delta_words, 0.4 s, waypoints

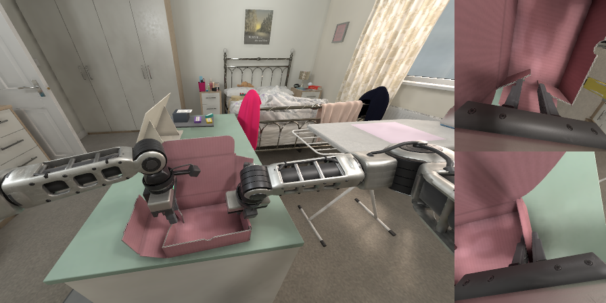R 46 421 317, -7 93 36, 98 -1 19, 9. L -157 388 281, 4 100 5, 19 4 -98, 32. Base. Head -8 32. Camera 460, 0 53 85, 100 0 0

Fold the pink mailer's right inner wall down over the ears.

R right 1 up 1 away 10 tipaway 16 cw 1 tipleft 3 close 9 L down 14 near 6 tipnear 3 open 1 B500500500
